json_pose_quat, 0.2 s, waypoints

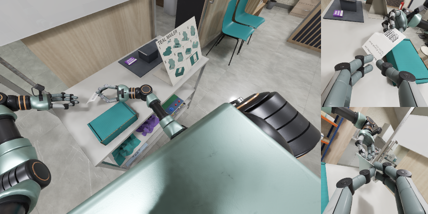R 591 8 155, 47 87 11, 66 -43 61, 0, tips 0 -5 144, 12 6 146, -12 5 146. L 628 132 145, -3 -83 -56, -99 -6 14, 5, tips 0 12 146, 12 -10 147, -12 -10 146. Base. Head -34 58. Camera 111 -41 627, 43 -29 -85, -56 -83 0
{"right": {"position": [0.591, 0.008, 0.155], "rotation": [0.154, -0.433, -0.509, -0.728], "gripper": 0.000, "thumb": [0.000, -0.005, 0.144], "index": [0.012, 0.006, 0.146], "middle": [-0.012, 0.005, 0.146]}, "left": {"position": [0.628, 0.132, 0.145], "rotation": [0.363, 0.666, -0.581, 0.296], "gripper": 0.005, "thumb": [0.000, 0.012, 0.146], "index": [0.012, -0.010, 0.147], "middle": [-0.012, -0.010, 0.146]}, "base": [0.000, 0.000, 0.000], "head": [-0.597, 1.018]}

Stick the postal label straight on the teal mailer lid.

{"right": {"position": [0.590, 0.009, 0.155], "rotation": [0.153, -0.433, -0.509, -0.727], "thumb": [0.000, 0.006, 0.139], "index": [0.012, -0.007, 0.140], "middle": [-0.012, -0.006, 0.140]}, "left": {"position": [0.628, 0.133, 0.145], "rotation": [0.363, 0.665, -0.581, 0.297], "index": [0.012, -0.011, 0.146], "middle": [-0.012, -0.011, 0.146]}, "base": [-0.024, 0.051, -0.100], "head": [-0.595, 1.018]}
